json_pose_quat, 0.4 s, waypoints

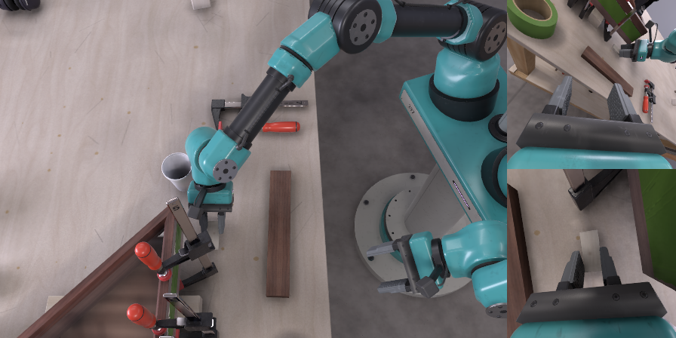R 790 50 932, 21 55 -81, 94 -33 2, 28. L 509 284 1050, 84 -24 -49, -1 -91 41, 59. Camera 758 446 1923, -9 -45 -89, -95 30 -6
{"right": {"position": [0.790, 0.050, 0.932], "rotation": [0.174, -0.774, -0.551, -0.258], "gripper": 0.028}, "left": {"position": [0.509, 0.284, 1.050], "rotation": [0.188, 0.859, 0.094, 0.467], "gripper": 0.059}}

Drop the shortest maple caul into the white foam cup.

{"right": {"position": [0.785, 0.030, 0.983], "rotation": [0.027, -0.699, -0.673, -0.241], "gripper": 0.000}}
